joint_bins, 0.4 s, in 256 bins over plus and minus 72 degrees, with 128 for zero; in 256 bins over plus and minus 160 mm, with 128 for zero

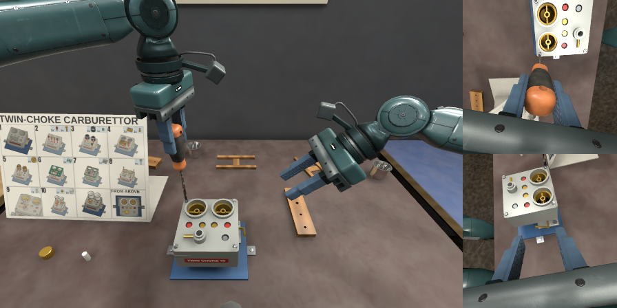R joints 95 62 -94 114 125 -55 -49, 415 -118 219, 1 72 -70, 100 0 1, 43. L joints 114 30 -95 94 111 -96 -43, 452 107 296, 0 0 -100, -95 30 0, 31. Torso joints 377. Base. Head 0 37. Camera 116 0 519, 80 0 -60, 0 -100 0

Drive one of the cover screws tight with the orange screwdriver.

128 128 128 128 128 128 128 100 135 127 118 128 134 134 216 0 129 128 128 128 128 128
